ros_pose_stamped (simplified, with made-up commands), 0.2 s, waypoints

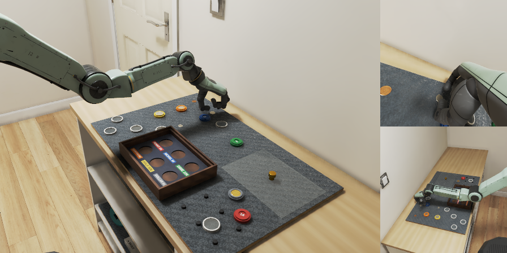R 840 -99 26, 3 -2 -100, 86 -50 4, 13, tips 22 34 129, 23 79 130, 8 52 89, -13 49 80. Base. Camera -34 -903 674, 58 62 -52, 74 -67 1
pose: {position: {x: 0.8400, y: -0.0985, z: 0.0259}, orientation: {x: 0.867, y: 0.499, z: 0.010, w: 0.017}}
gripper: {position: 0.0127}
thumb: {thumb_x: 0.0219, thumb_y: 0.0339, thumb_z: 0.1288}
index: {index_x: 0.0232, index_y: 0.0789, index_z: 0.1302}
middle: {middle_x: 0.0081, middle_y: 0.0524, middle_z: 0.0890}
ring: {ring_x: -0.0132, ring_y: 0.0485, ring_z: 0.0796}
base: {forward: 0.0000, left: 0.0000, turn_left: 0.000}

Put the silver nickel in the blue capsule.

pose: {position: {x: 0.8400, y: -0.0985, z: 0.0079}, orientation: {x: 0.865, y: 0.501, z: 0.010, w: 0.017}}
gripper: {position: 0.0111}
thumb: {thumb_x: 0.0219, thumb_y: 0.0359, thumb_z: 0.1288}
index: {index_x: 0.0228, index_y: 0.0780, index_z: 0.1310}
middle: {middle_x: 0.0081, middle_y: 0.0525, middle_z: 0.0892}
ring: {ring_x: -0.0132, ring_y: 0.0485, ring_z: 0.0790}
base: {forward: 0.0005, left: 0.0000, turn_left: 0.000}
